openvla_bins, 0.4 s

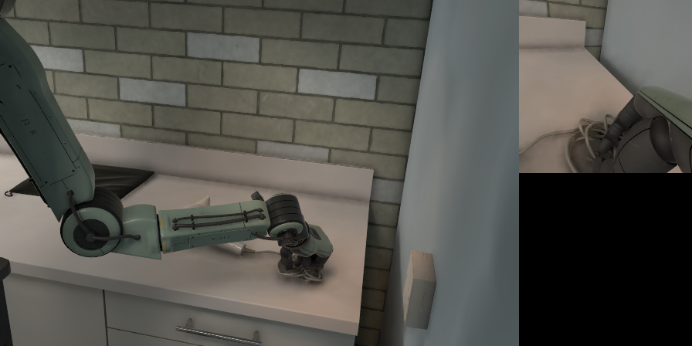R 81 210 1213, -26 70 67, 85 -15 50, 0, tips 21 43 146, 22 70 148, 8 52 87, -14 49 78. Camera 671, 4 -93 -37

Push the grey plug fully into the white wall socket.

128 133 130 128 128 128 31 128 126 129 127 131 129 128 128 128 128 128 128
